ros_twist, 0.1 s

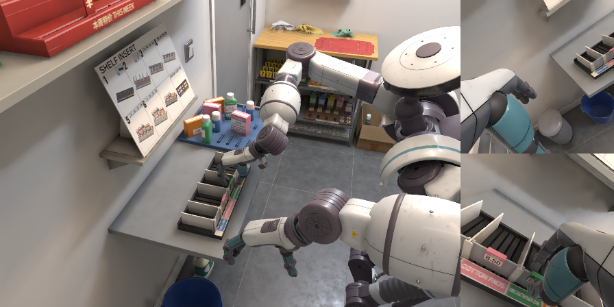R 668 66 75, 11 2 -99, 99 1 11, 18, tips 22 39 153, 31 77 155, 6 77 154. L 438 506 262, 0 0 -100, -100 0 0, 119, tips 22 14 152, 30 -130 154, 6 -130 154. Base. Camera 342 1014 972, 26 -75 -61, -95 -33 0

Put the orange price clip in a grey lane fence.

right_twist: {linear: {x: 0.000, y: 0.000, z: 0.075}, angular: {x: 0.00, y: 0.00, z: 0.00}}
right_gripper: {position: 0.018}
right_thumb: {thumb_x: 0.000, thumb_y: 0.000, thumb_z: 0.000}
right_index: {index_x: 0.000, index_y: 0.000, index_z: 0.000}
right_middle: {middle_x: 0.000, middle_y: 0.000, middle_z: 0.000}
left_twist: {linear: {x: 0.000, y: 0.000, z: 0.000}, angular: {x: 0.00, y: 0.00, z: 0.00}}
left_gripper: {position: 0.119}
left_thumb: {thumb_x: 0.000, thumb_y: 0.000, thumb_z: 0.000}
left_index: {index_x: 0.000, index_y: 0.000, index_z: 0.000}
left_middle: {middle_x: 0.000, middle_y: 0.000, middle_z: 0.000}
cmd_vel: {linear: {x: 0.000, y: 0.000}, angular: {z: 0.00}}
